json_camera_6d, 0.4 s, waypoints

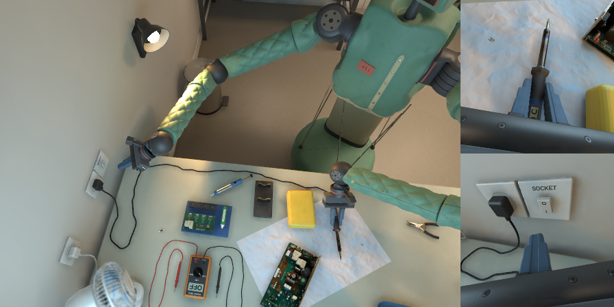R -429 50 1233, -83 43 35, -25 -85 46, 0. L 420 272 1238, 0 95 30, -100 -1 4, 20. Base. Camera 1257, -3 -46 -89
{"right": {"position": [-0.429, 0.050, 1.233], "rotation": [-0.493, -0.294, -0.819, -0.249, -0.854, 0.457], "gripper": 0.000}, "left": {"position": [0.420, 0.272, 1.238], "rotation": [-0.043, 0.299, -0.953, -0.999, -0.009, 0.042], "gripper": 0.020}, "base": [0.000, 0.000, 0.000]}

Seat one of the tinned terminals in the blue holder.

{"right": {"position": [-0.403, 0.066, 1.210], "rotation": [-0.192, -0.380, -0.905, -0.469, -0.774, 0.425], "gripper": 0.014}, "left": {"position": [0.410, 0.216, 1.161], "rotation": [-0.074, 0.332, -0.940, -0.997, -0.037, 0.065], "gripper": 0.000}, "base": [0.000, 0.000, 0.000]}
